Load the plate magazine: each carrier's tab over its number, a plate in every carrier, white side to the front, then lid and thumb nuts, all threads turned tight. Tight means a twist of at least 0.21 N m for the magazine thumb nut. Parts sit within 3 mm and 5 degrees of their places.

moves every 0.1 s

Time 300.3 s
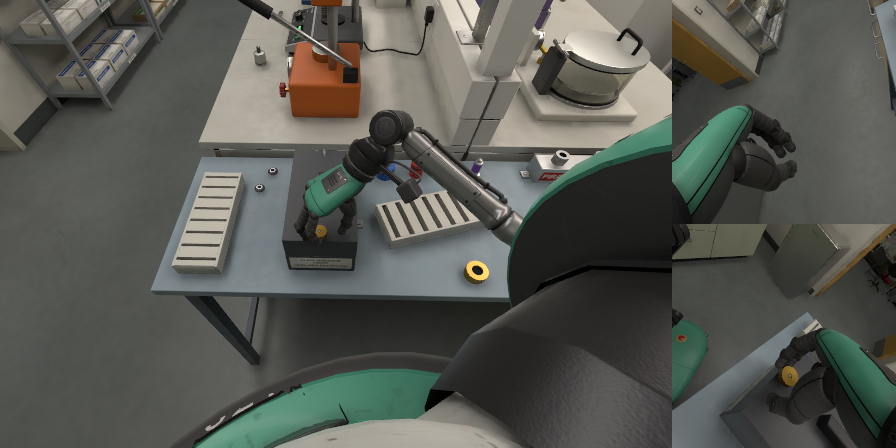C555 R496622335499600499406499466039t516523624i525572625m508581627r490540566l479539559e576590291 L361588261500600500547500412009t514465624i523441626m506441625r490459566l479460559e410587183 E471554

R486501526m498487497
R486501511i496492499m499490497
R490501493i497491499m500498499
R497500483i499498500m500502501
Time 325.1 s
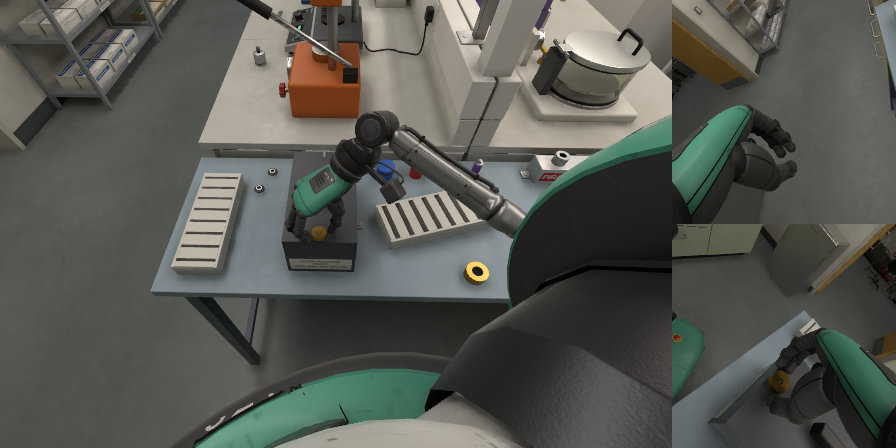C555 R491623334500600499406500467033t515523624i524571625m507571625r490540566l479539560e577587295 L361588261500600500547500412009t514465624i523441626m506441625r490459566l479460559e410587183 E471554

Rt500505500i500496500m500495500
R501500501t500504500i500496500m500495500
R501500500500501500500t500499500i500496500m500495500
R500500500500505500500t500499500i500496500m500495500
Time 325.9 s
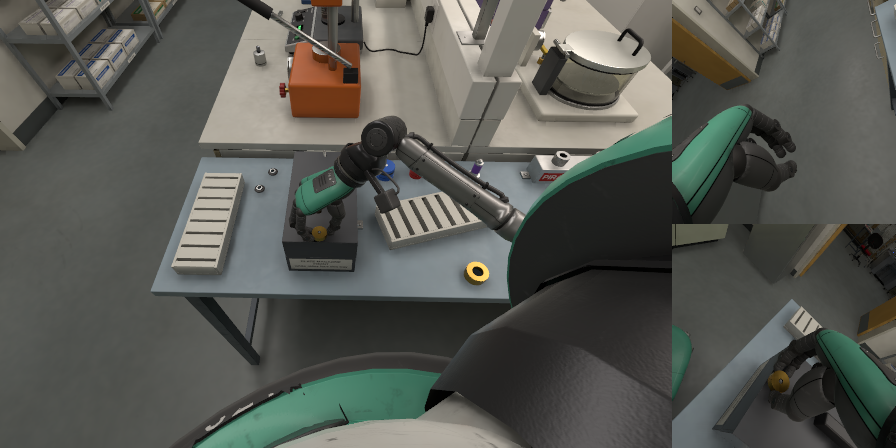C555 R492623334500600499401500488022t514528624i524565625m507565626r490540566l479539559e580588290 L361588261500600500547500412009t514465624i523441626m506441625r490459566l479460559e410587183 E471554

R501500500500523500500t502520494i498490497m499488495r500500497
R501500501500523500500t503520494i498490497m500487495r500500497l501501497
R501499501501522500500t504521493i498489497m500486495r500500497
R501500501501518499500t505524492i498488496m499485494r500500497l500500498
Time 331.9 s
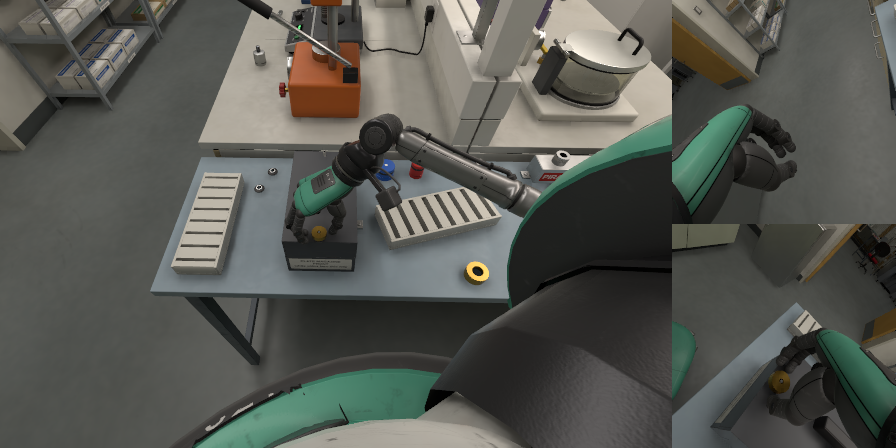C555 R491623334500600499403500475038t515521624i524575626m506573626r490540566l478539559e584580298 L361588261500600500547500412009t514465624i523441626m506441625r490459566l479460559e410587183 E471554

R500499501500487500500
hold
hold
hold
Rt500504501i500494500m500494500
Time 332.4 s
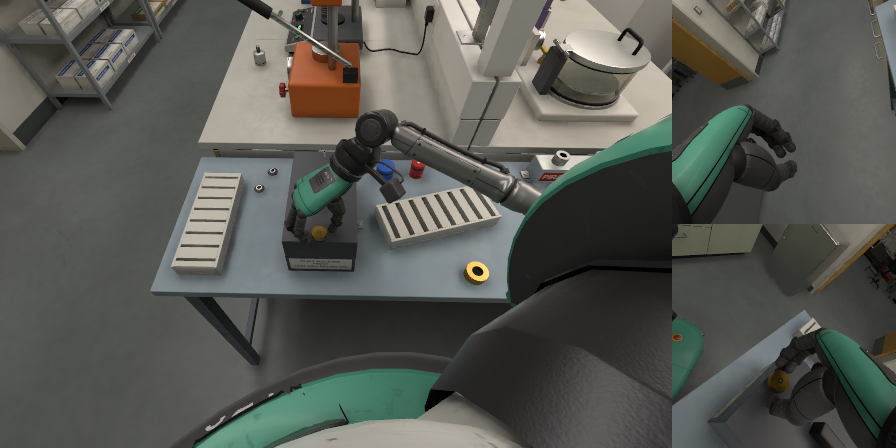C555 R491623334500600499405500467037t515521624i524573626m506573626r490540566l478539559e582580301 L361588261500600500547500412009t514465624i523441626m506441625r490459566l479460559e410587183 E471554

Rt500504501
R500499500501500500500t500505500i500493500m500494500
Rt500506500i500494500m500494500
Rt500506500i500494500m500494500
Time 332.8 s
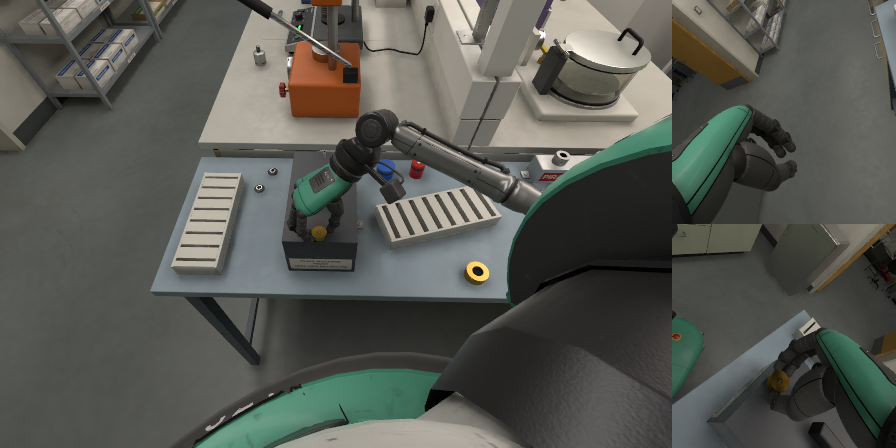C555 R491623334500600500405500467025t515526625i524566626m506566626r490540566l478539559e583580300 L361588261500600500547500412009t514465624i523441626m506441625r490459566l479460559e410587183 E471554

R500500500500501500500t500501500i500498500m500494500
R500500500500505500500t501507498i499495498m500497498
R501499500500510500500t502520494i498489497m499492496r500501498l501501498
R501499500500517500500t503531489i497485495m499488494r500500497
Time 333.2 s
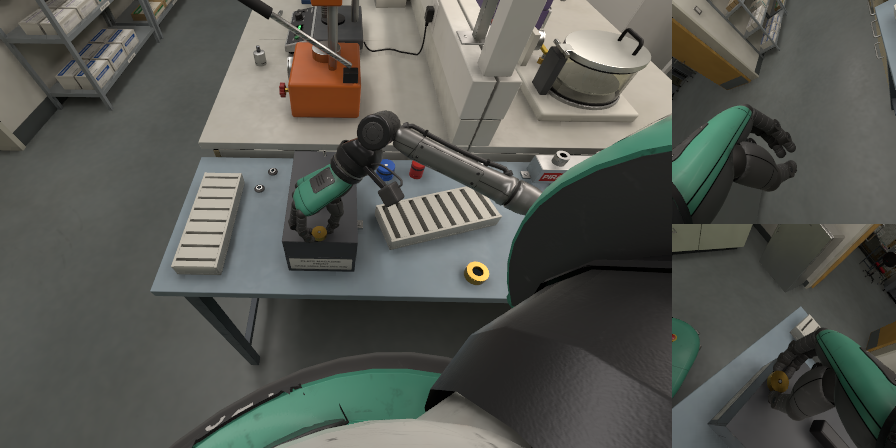C555 R492623334500600500403500474021t514527625i524564626m506563625r490540566l479539559e584580299 L361588261500600500547500412009t514465624i523441626m506441625r490459566l479460559e410587183 E471554

R501499500500522500500t504529489i497485495m499487494r500500497l501501497
R501499501500524500500t505530488i497484494m500486493r500500497
R500499501500523500500t507531488i497483494m500485493r500500497l500500498
R500499501500519500500t509531487m500484492r500500497l500500498
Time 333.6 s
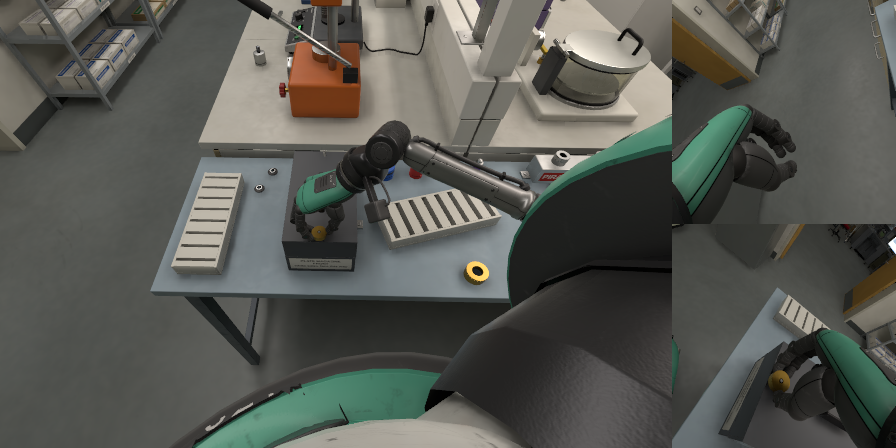C555 R492623334500600500400500506018t509530624i524562626m507564625r490540562l479540556e588580295 L361588261500600500547500412009t514465624i523441626m506441625r490459566l479460559e410587183 E471554

R500499501500514499500t511531487r500500497l500500498
R501499502500508499500t513531487m498483492r500500497l500501498
Rt515531487l500501498
R501499502501501500500t516531487m498482492r500501498l500501498
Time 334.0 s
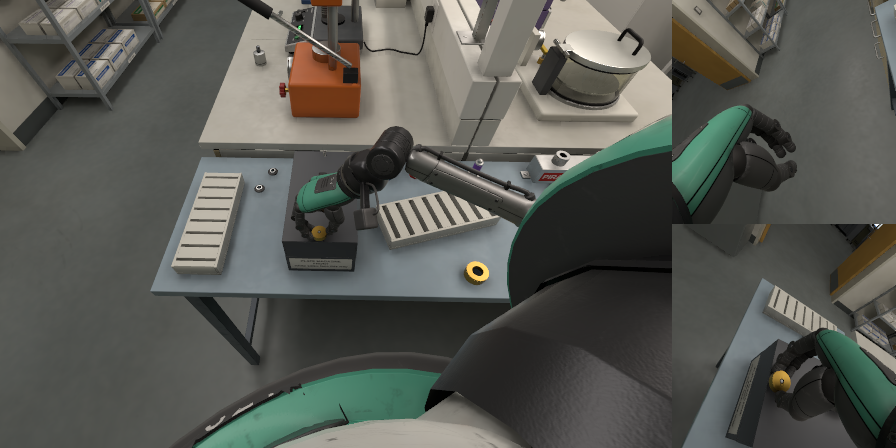C555 R492623334500600499402500518017t508531623i525562626m506564625r490540559l479541553e589580293 L361588261500600500547500412009t514465624i523441626m506441625r490459566l479460559e410587183 E471554

hold
hold
R500499502500504500500t517531487i496483493m500483492r499501499l500501499
R501499503500507500500
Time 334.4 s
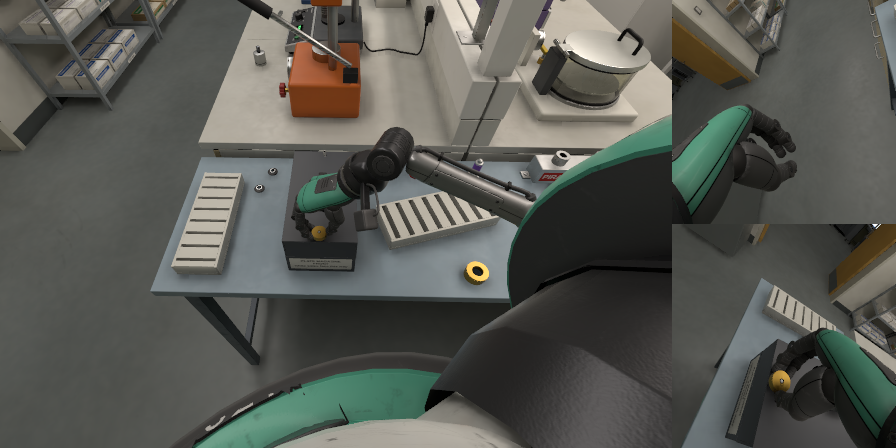C555 R492623334500600500402500520017t508531623i525562626m506564625r490541557l478541552e589580292 L361588261500600500547500412009t514465624i523441626m506441625r490459566l479460559e410587183 E471554

R501500503500510499500t518531487
R501500503501512499500t519531487r500501499
R501500503501511499500
R501500500500508500500t517531486i495480492m499487494r500501499
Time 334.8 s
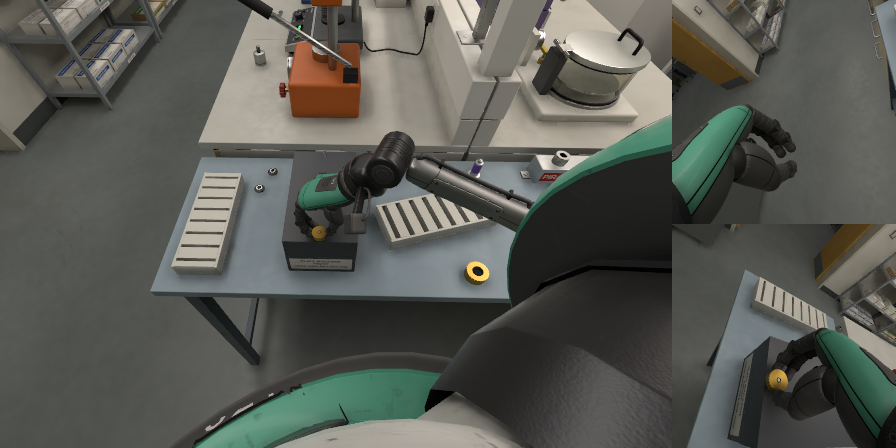C555 R492623335500600500406500534016t511530624i525563626m506560624r490542556l478542551e589582290 L361588261500600500547500412009t514465624i523441626m506441625r490459566l479460559e410587183 E471554

hold
hold
Rt515530486i496478491m500493497
hold
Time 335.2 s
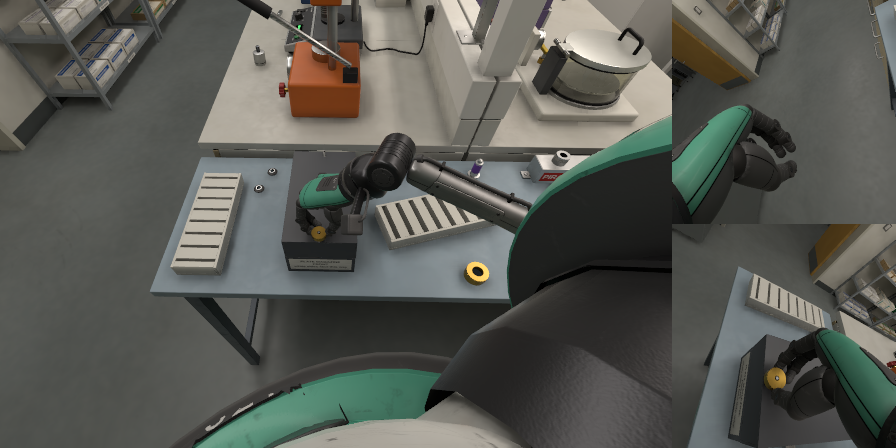C555 R492623335499600500407499537014t513532623i523565626m506556623r490543556l478542551e589582289 L361588261500600500547500412009t514465624i523441626m506441625r490459566l479460559e410587182 E471554

Rt512523492i498482494m500496498
Rt504508498i500494498m500499499
R498500496t500499500i501500500m500501500
Rt500499500i500501500
Rt501498500i500502500m500502500
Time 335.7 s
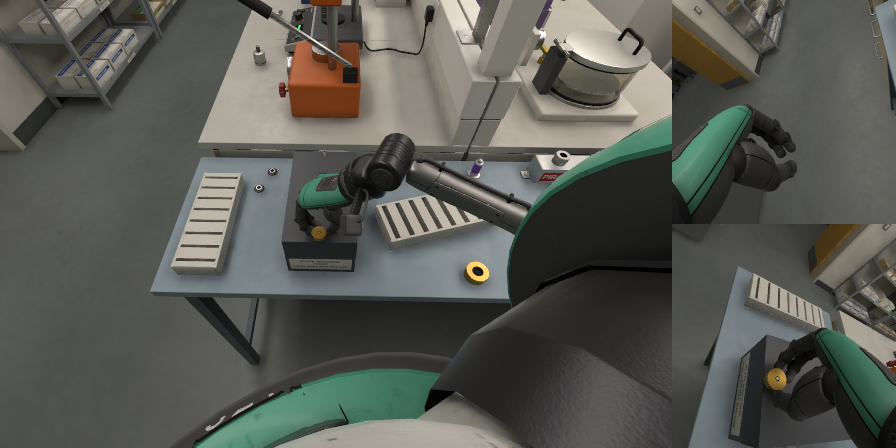C555 R492623335500600501407499537018t512529624i524567626m506557623r490543556l478542551e589582289 L361588261500600500547500412009t514465624i523441626m506441625r490459566l479460559e410587182 E471554

Rt501498500i500502500m500503500
Rt502495500i500505500m500508501r500499501l500499501
Rt503489500i500509500m500517502r500497503l500500503
Ri500507499m501519501r500498506l500499504
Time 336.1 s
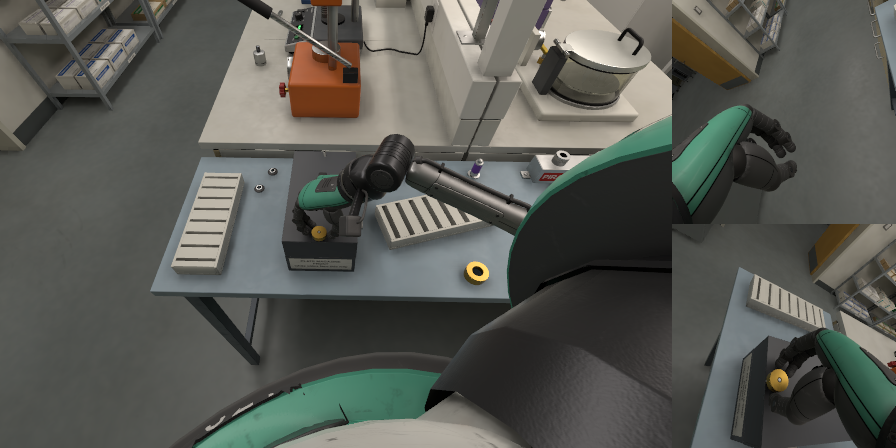C555 R492623335500600500407500537035t514522624i524574626m506570624r490540558l478542553e589582289 L361588261500600500547500412009t514465624i523441626m506441625r490459566l479460559e410587183 E471554

Ri500503499m501511501r500499504l501498506
Rt500498501m501502501r500500503
R500500501m500498501r500500502l500499502
Rr500500502l500500502
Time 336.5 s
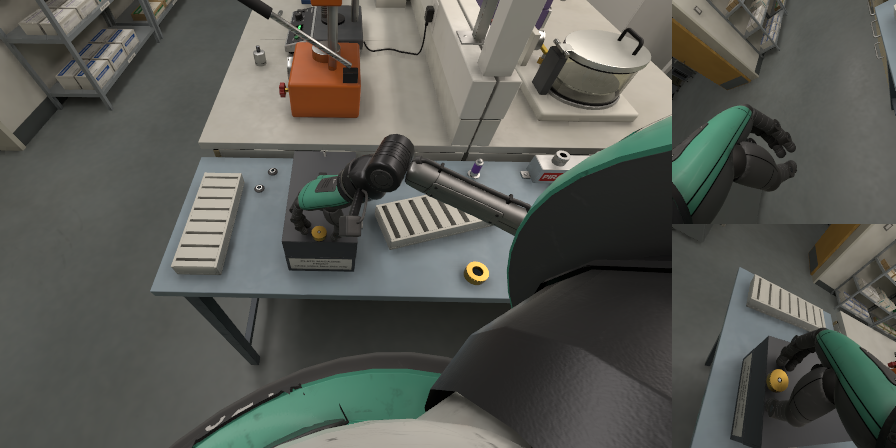C555 R492623335500600500407500537043t515517625i524575625m506576625r490540562l478540558e589582289 L361588261500600500547500412009t514465624i523441626m506441625r490459566l479460559e410587183 E471554

R500498500t500501500r500500502
R500494500r500500502
R500482500r500500502l501499501
R504472500500501500500r500500502
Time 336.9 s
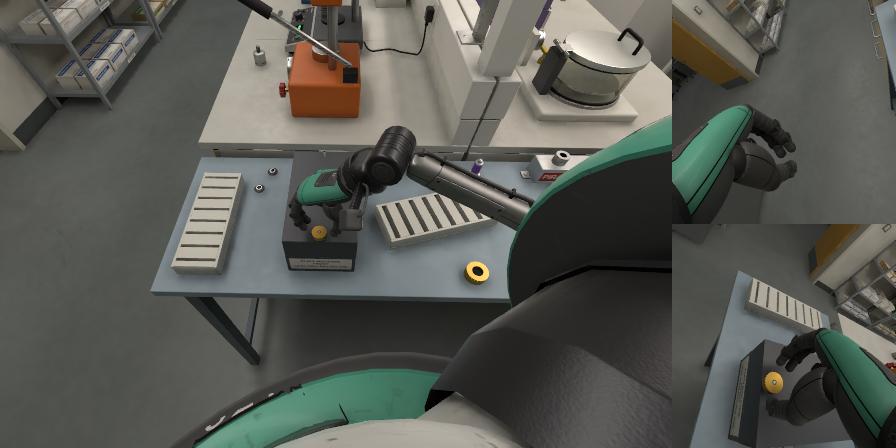C555 R492618335500600500407499537042t515518625i524575625m506576625r490540565l479539560e589582290 L361588261500600500547500412009t514465624i523441626m506441625r490459566l479460559e410587183 E471554

R522470501499503500500e517486498
R542476501499506499500e533476485
R556486500500507500500e536481464
R564495500500508500500e530489446
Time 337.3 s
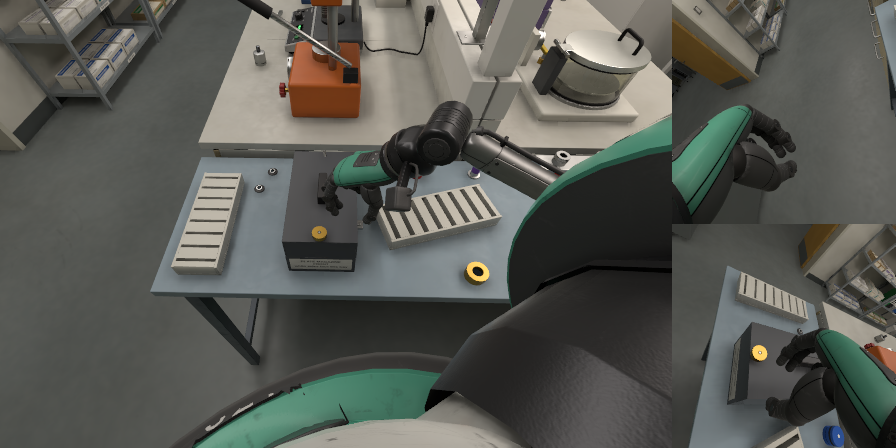C555 R509609335499600500410499544042t515518625i524575625m506576625r490540566l479539560e600574283 L361588261500600500547500412009t514465624i523441626m506441625r490459566l479460559e410587182 E471554

R569501499499509499500e522494438
R570501500500509499500
R569502501500509499500
R568501501499509499500
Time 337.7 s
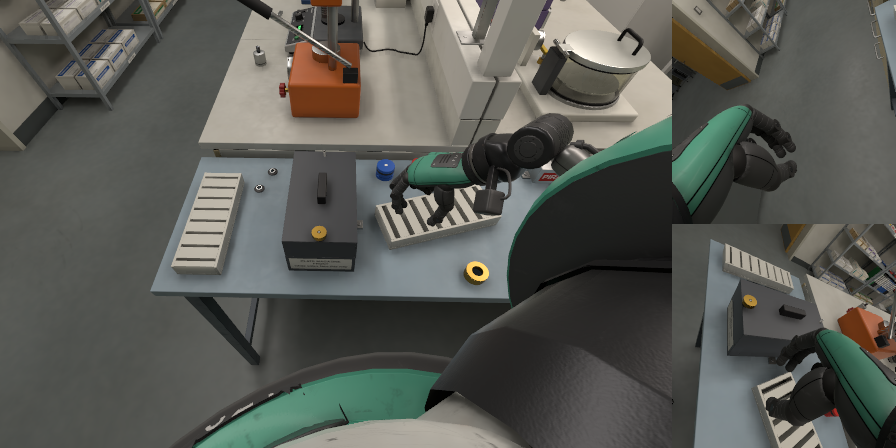C555 R537609335499600500417499556042t515518625i524575625m506576625r490540566l479539560e606572258 L361588261500600500547500412009t514465624i523441626m506441625r490459566l479460559e410587183 E471554

R569501501499509499500
R569501501500509499500e487507463
R569501501500509499500e485510470
R568501500499509500500e488507480
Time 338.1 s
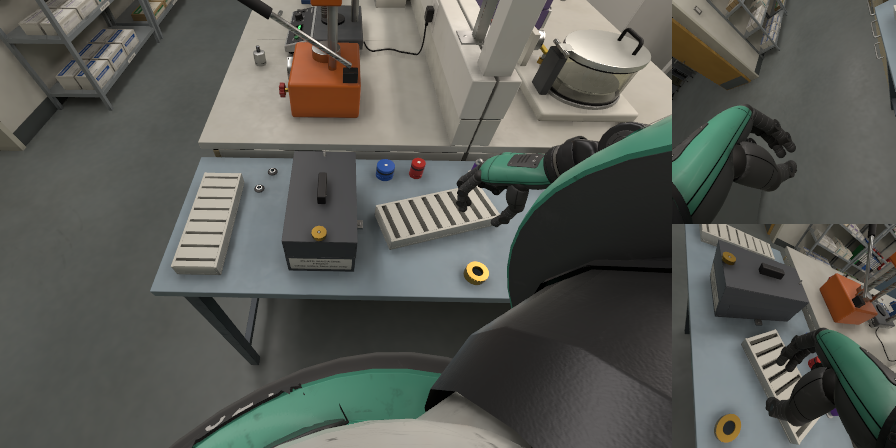C555 R566609336500600500425499566042t515518625i524575625m506576625r490540566l479539560e602573242 L361588261500600500547500412009t514465624i523441626m506441625r490459566l479460559e410587183 E471554

R568501500499509500500e488509488
R568502501500509500500e491508495
R568502501500509499500
R568501501500509499500
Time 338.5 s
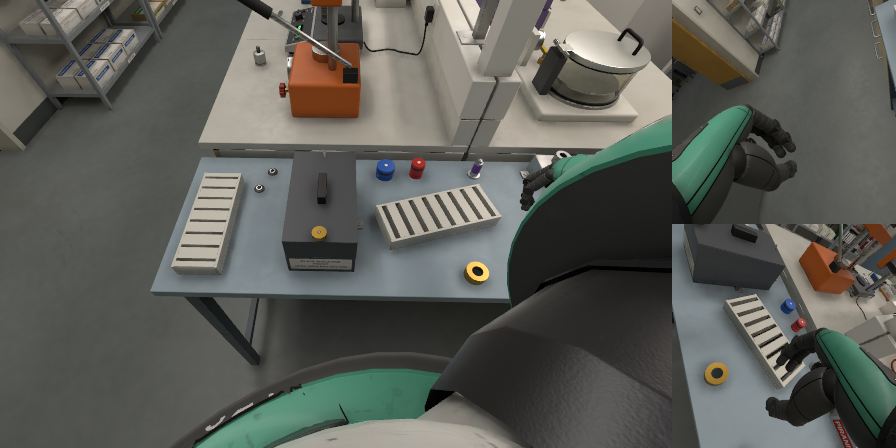C555 R594610336500600500434500575042t515518625i524575625m506576625r490540566l479539560e599576239 L361588261500600500547500412009t514465624i523441626m506441625r490459566l479460559e410587183 E471554

R568501501500509500500
R567501501499509500500
R567501501499509499500
R566502501500509499500
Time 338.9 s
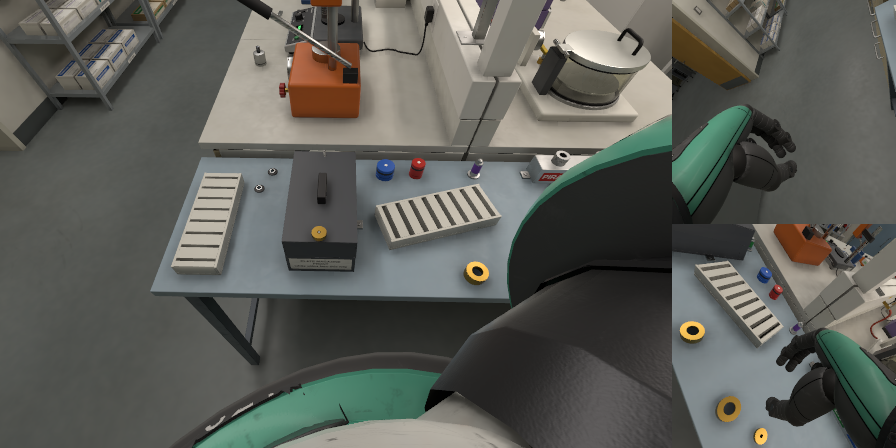C555 R623610336499600500444500583042t515518625i524575625m506576625r490540566l479539560e603573243 L361588261500600500547500412009t514465624i523441626m506441625r490459566l479460559e410587183 E471554

R561509501500509499500
R552517501500508500500
R535529501500505499500
R519539500500502499500
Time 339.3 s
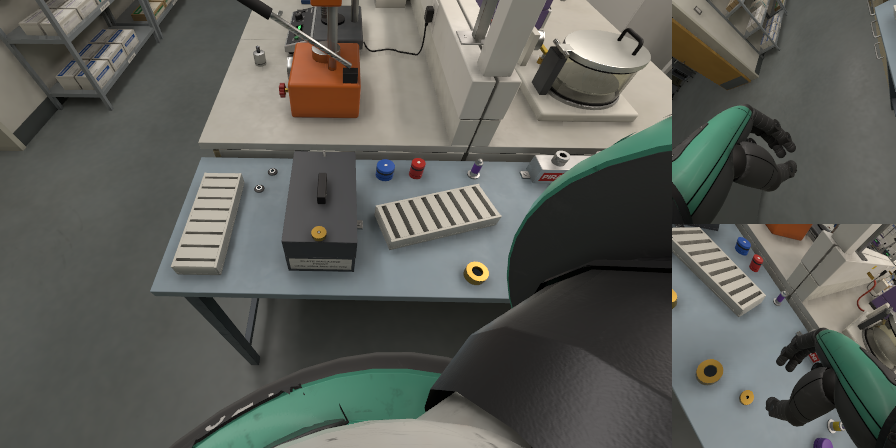C555 R641619337499600500452500588042t515518625i524575625m506576625r490540566l479539560e606571251 L361588261500600500547500412009t514465624i523441626m506441625r490459566l479460559e410587183 E471554

R507544500
R501544500
R499540500
R498533500
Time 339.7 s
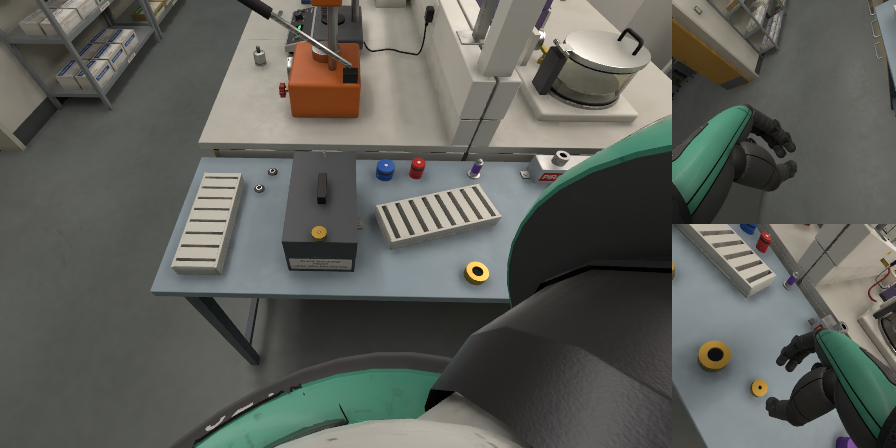C555 R643636336500600499452500588042t515518625i524575625m506576625r490540566l479539560e603576255 L361588261500600500547500412009t514465624i523441626m506441625r490459566l479460559e410587183 E471554

R499519500
hold
hold
hold
R499510502
